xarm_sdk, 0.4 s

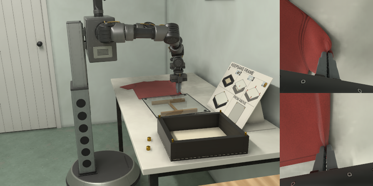R 553 -138 26, 2 0 -100, 100 -3 2, 4. L 647 155 44, 1 0 -100, 100 -3 1, 2. Base. Camera -115 -2042 639, 19 94 -29, 98 -21 -4
right.set_servo_cartesian([552.9, -138.1, 25.6, 179.1, 0.1, 88.0])
right.set_gripper_position(31)
left.set_servo_cartesian([646.8, 155.3, 44.4, 179.3, 0.1, 88.0])
left.set_gripper_position(16)
base.move(0.0, 0.0, 0.0)

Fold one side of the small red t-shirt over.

right.set_servo_cartesian([541.0, -137.3, 43.1, 175.8, 0.0, 88.0])
right.set_gripper_position(22)
left.set_servo_cartesian([624.8, 155.7, 84.7, 175.9, 0.2, 88.1])
left.set_gripper_position(23)
